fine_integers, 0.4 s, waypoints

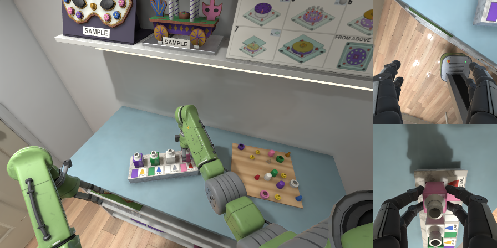R 580 -97 97, -1 0 -100, -100 3 1, 38, tips 18 -27 146, 18 27 146, -18 27 146, -18 -27 146. L 396 334 166, 0 0 -100, 0 -100 0, 126, tips 18 74 147, 18 -74 147, -18 -74 147, -18 74 147. Base. Head -10 45. Camera 114 -13 776, 70 -12 -71, -17 -99 0
57977,-9708,9670,21882,-22481,-109,3778,1843,-2664,14605,1842,2714,14603,-1842,2663,14583,-1842,-2710,14603,39587,33383,16568,31415,-11,-24,12610,1840,7400,14658,1842,-7408,14654,-1842,-7408,14653,-1842,7407,14654,0,0,0,-1734,7844

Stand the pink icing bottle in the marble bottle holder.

57978,-9740,9009,21884,-22494,-84,4000,1843,-2803,14607,1842,2846,14606,-1842,2797,14588,-1842,-2846,14606,39574,33387,16568,31420,-11,-7,12610,1840,7400,14658,1842,-7408,14653,-1842,-7408,14653,-1842,7407,14654,7,8,1,-1731,7845
